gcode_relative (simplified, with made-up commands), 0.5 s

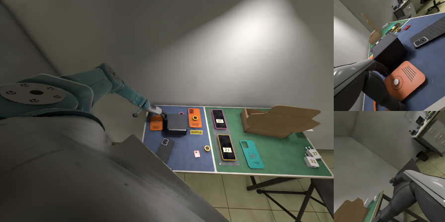R 202 -508 104, 81 57 11, 58 -81 -11, 96, tips 15 -12 123, 21 106 124, 4 106 125. L 398 425 13, 2 -2 -100, -68 73 -2, 90, tips 15 6 124, 21 -99 126, 4 -99 125. Base. Head 42 52. Camera 79 50 729, 46 41 -79, 67 -74 0

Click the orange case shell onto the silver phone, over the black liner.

T2 G91 G1 X-0.4 Y0.1 Z-1.5 A0.0 B0.0 C0.0 S66.0
T2 M100 (thumb) 0.2 -17.0 -0.2
T2 M100 (index) 0.0 12.1 0.1
T2 M100 (middle) 0.5 8.8 -0.7
